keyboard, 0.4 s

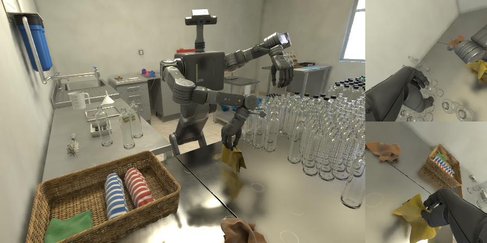R 219 470 806, 6 100 3, -87 7 -48, 0, tips 18 45 122, 22 60 126, 3 57 125, -12 52 122, -27 53 109. L 458 212 957, 0 100 0, -17 0 99, 31, tips 15 -24 124, 21 -70 125, 4 -70 125, -12 -71 121, -27 -72 110. Base. Camera 604, -2 38 93, 100 4 0

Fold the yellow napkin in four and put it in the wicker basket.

R> a6 r22 s13 q3 index 0 -1 0 little 0 -1 0
